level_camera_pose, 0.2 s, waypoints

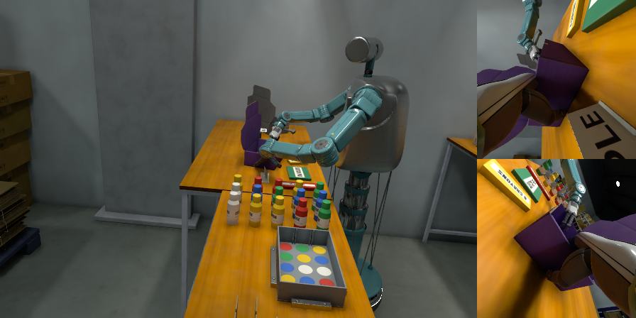R 210 636 1925, -34 93 -13, -32 -25 -92, 21, tips 16 32 123, 21 68 125, 4 68 125. L 129 637 1697, -46 81 37, -30 25 -92, 6, tips 14 -37 123, 21 -57 124, 5 -59 125. Base. Camera 658, 2 34 94, 100 -6 0
R552659731466593487468475408021t500500500i500500500m500500500 L532659674454581537470525408006t500500500i500500500m500500500 B500500500

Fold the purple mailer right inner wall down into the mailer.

R553660733466593487468476408006t503524491i499480494m500489496 L532662674453580537469524408000t501494498i500502499m499502499
